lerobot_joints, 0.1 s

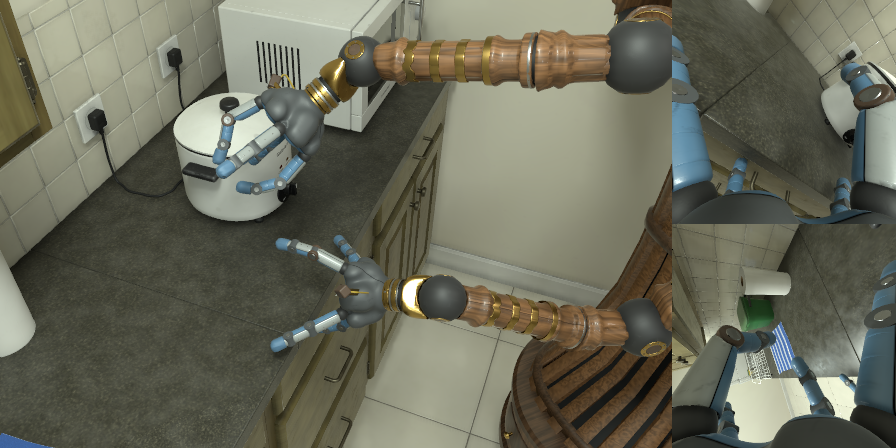R joints -47 110 100 96 127 46 -33, 956 -214 1211, 84 0 -54, -42 64 -64, 39, tips 0 -30 179, 145 0 159, 0 29 179, -146 0 158. L joints -23 25 5 88 34 -49 145, 866 -148 946, 68 -67 -30, 21 -21 96, 195, tips 0 109 179, 146 0 157, 0 -109 179, -146 0 158. Torso joints 315. Camera 1132 694 1896, -28 -69 -67, -93 38 -1
{"right_j1.pos": -47.4, "right_j2.pos": 109.5, "right_j3.pos": 100.0, "right_j4.pos": 95.9, "right_j5.pos": 126.6, "right_j6.pos": 46.4, "right_j7.pos": -33.3, "right_grip.pos": 20, "right_thumb_x.pos": 0.0, "right_thumb_y.pos": -29.7, "right_thumb_z.pos": 178.7, "right_index_x.pos": 144.7, "right_index_y.pos": 0.0, "right_index_z.pos": 158.8, "right_middle_x.pos": 0.0, "right_middle_y.pos": 29.4, "right_middle_z.pos": 178.9, "right_ring_x.pos": -145.7, "right_ring_y.pos": 0.0, "right_ring_z.pos": 157.9, "left_j1.pos": -22.6, "left_j2.pos": 25.4, "left_j3.pos": 5.3, "left_j4.pos": 88.1, "left_j5.pos": 33.9, "left_j6.pos": -48.8, "left_j7.pos": 145.2, "left_grip.pos": 100, "left_thumb_x.pos": 0.0, "left_thumb_y.pos": 109.4, "left_thumb_z.pos": 179.1, "left_index_x.pos": 146.3, "left_index_y.pos": 0.3, "left_index_z.pos": 157.3, "left_middle_x.pos": -0.2, "left_middle_y.pos": -108.7, "left_middle_z.pos": 179.3, "left_ring_x.pos": -145.7, "left_ring_y.pos": 0.1, "left_ring_z.pos": 157.9, "t1.pos": 315.1}

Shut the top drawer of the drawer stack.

{"right_j1.pos": -47.3, "right_j2.pos": 109.5, "right_j3.pos": 100.0, "right_j4.pos": 95.7, "right_j5.pos": 126.5, "right_j6.pos": 46.4, "right_j7.pos": -33.2, "right_grip.pos": 20, "right_thumb_x.pos": 0.0, "right_thumb_y.pos": -29.6, "right_thumb_z.pos": 178.2, "right_index_x.pos": 148.1, "right_index_y.pos": -0.1, "right_index_z.pos": 155.2, "right_middle_x.pos": 0.0, "right_middle_y.pos": 29.3, "right_middle_z.pos": 178.7, "right_ring_x.pos": -145.6, "right_ring_y.pos": 0.0, "right_ring_z.pos": 158.0, "left_j1.pos": -22.7, "left_j2.pos": 25.6, "left_j3.pos": 5.2, "left_j4.pos": 86.7, "left_j5.pos": 36.4, "left_j6.pos": -45.9, "left_j7.pos": 143.0, "left_grip.pos": 94, "left_thumb_x.pos": 0.0, "left_thumb_y.pos": 109.5, "left_thumb_z.pos": 179.1, "left_index_x.pos": 146.3, "left_index_y.pos": 0.4, "left_index_z.pos": 157.3, "left_middle_x.pos": 0.0, "left_middle_y.pos": -95.6, "left_middle_z.pos": 183.6, "left_ring_x.pos": -146.4, "left_ring_y.pos": 0.2, "left_ring_z.pos": 157.6, "t1.pos": 315.1}
